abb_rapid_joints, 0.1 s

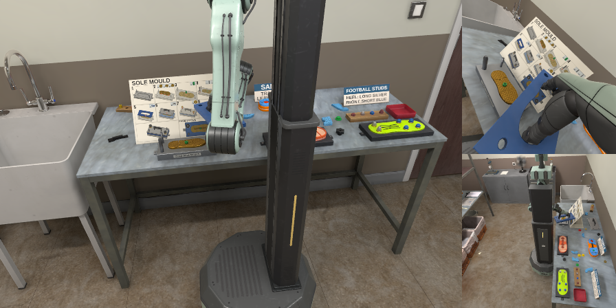R joints 107 -31 142 26 -85 -41, 118 -242 170, 3 2 -100, 48 -88 -1, 115, tips 22 4 151, 30 139 143, 5 156 143, -16 141 141. Torso joints 790. Base. Camera 180 1000 825, -7 -82 -57, -99 11 -4
MoveAbsJ [106.6,-31.0,141.6,26.5,-84.8,-41.1], vmax, fine, tool0;
g_MoveTo 115.2;
Set_thumb [22.4,4.4,150.9];
Set_index [29.7,138.7,143.3];
Set_middle [5.3,155.8,142.8];
Set_ring [-16.4,140.9,140.9];
Set_torso [789.9];
Set_base [0.0,0.0,0.0];

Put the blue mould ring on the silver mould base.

MoveAbsJ [103.8,-28.5,140.2,29.4,-88.9,-45.9], vmax, fine, tool0;
Set_thumb [31.1,-34.4,137.8];
Set_index [37.3,145.4,139.0];
Set_middle [6.1,173.2,130.9];
Set_ring [-29.4,157.6,130.5];
Set_base [-0.2,0.0,0.0];
